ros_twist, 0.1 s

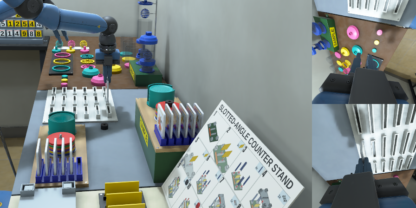R 587 43 111, 0 9 -100, -100 -1 0, 5. L 407 333 211, 37 14 -92, -93 5 -36, 22. Base. Camera 463 -1539 630, 19 91 -37, 98 -19 5

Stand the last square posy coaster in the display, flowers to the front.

right_twist: {linear: {x: -0.057, y: -0.216, z: 0.049}, angular: {x: 0.00, y: 0.00, z: 0.00}}
right_gripper: {position: 0.000}
left_twist: {linear: {x: 0.000, y: 0.000, z: 0.000}, angular: {x: 0.00, y: 0.00, z: 0.00}}
left_gripper: {position: 0.022}
cmd_vel: {linear: {x: 0.000, y: 0.000}, angular: {z: 0.00}}
